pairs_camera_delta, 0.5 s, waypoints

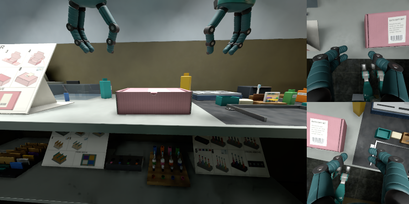R 205 -163 311, -2 85 53, 98 -10 19, 50, tips 0 -34 145, 12 33 146, -12 33 147. L -157 -158 293, -2 85 53, 99 9 -10, 50, tips 0 34 145, 12 -33 147, -12 -33 146. Base. Head 0 12. Camera 111, 0 -98 -20

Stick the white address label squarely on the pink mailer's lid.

done
